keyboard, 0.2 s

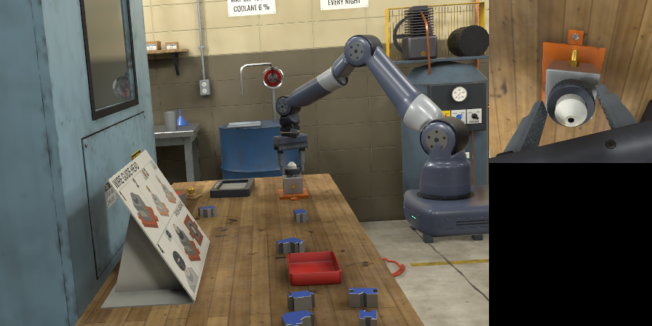R 142 382 2131, 0 100 0, -93 0 -36, 64. Base. Camera 476, -1 16 99, 100 7 0

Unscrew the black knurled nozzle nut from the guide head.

> s1 e23
